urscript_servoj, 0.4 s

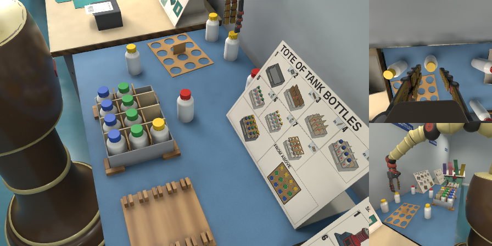R joints -5 66 20 35 0 59 6, 845 69 157, 0 0 -100, -2 -100 0, 54. Torso joints 377. Base. Camera 322 -855 777, 22 63 -75, 94 -34 0
servoj([-0.0827, 1.1550, 0.3427, 0.6022, 0.0004, 1.0307, 0.0985])
rq_move(151)
set_torso([0.377])
set_base([0.000, 0.000, 0.0000])

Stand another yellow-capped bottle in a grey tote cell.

servoj([-0.0785, 1.2171, 0.3283, 0.5691, 0.0000, 1.0185, 0.0942])
rq_move(209)
set_base([0.000, 0.000, 0.0001])
